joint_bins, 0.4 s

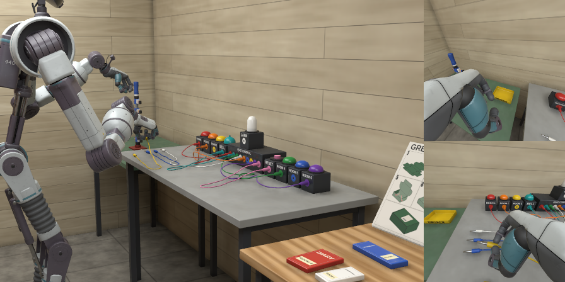R joints 36 9 -55 110 -7 -82 85, 580 191 85, 14 45 -88, 95 -31 -1, 0, tips 25 44 133, 27 72 135, 9 56 79. L joints 13 50 21 122 44 -82 60, 595 500 301, 30 -36 -88, -76 -64 0, 10, tips 24 -37 133, 26 -80 135, 9 -54 93. Torso joints 540. Base. Camera -360 -2345 553, 45 87 -17, 89 -46 -1

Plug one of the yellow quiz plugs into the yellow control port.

130 130 134 131 132 124 126 0 128 128 128 128 128 128 128 128 128 128 128 128 128 128 128 128 21 128 128 128 128 128 128 128 128 128 128 128 128 128
